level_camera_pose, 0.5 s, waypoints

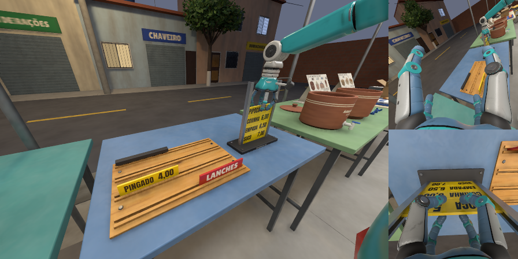R 299 160 568, -5 100 2, -95 -5 31, 37, tips 0 -25 123, 25 0 122, 0 25 123, -29 0 122. L -343 -57 74, 43 7 90, 86 -33 -39, 126, tips 0 73 123, 73 0 123, 0 -73 123, -73 0 123. Base. Head -37 25. Camera 339, 0 43 90, 100 0 0
R575540392495600502405495531037t500500500i500500500m500500500r500500500 L414486269543507590586467461126t500500500i500500500m500500500r500500500 B500500500 E500500

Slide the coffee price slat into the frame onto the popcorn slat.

R577526384495600502405495531042t500498500i504500500m500503500r501500501
